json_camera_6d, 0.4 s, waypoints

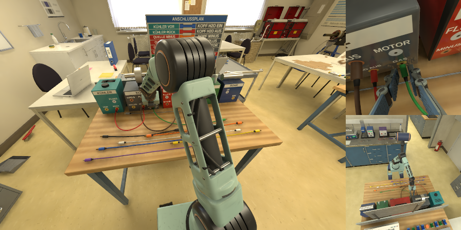R -141 -62 817, -9 24 97, 99 -10 11, 24. Base. Head -9 41. Camera 546, 0 -75 -66
{"arm": {"position": [-0.141, -0.062, 0.817], "rotation": [-0.122, -0.966, 0.229, 0.989, -0.099, 0.112], "gripper": 0.024}, "base": [0.000, 0.000, 0.000], "head": [-0.151, 0.720]}

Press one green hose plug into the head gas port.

{"arm": {"position": [-0.141, -0.062, 0.817], "rotation": [-0.122, -0.966, 0.229, 0.989, -0.098, 0.111], "gripper": 0.000}, "base": [0.000, 0.000, 0.000], "head": [-0.148, 0.720]}
